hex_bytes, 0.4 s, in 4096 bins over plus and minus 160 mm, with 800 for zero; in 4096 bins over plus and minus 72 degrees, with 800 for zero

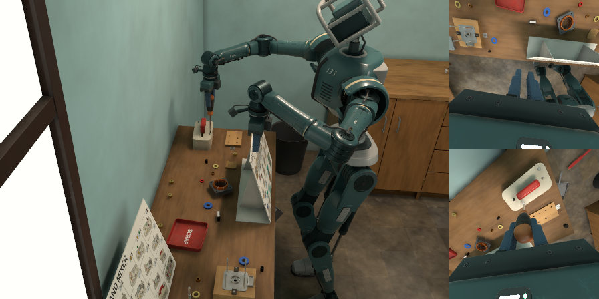R -46 1041 1899, 0 100 1, 41 -1 91, 29. L 124 903 1340, 0 100 0, 22 0 98, 13. Base. Camera 1275, 1 56 83, 100 -2 0

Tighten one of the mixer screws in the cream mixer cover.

8027EB7D97FC7FAB1DFFF800800800800800800E25800800800
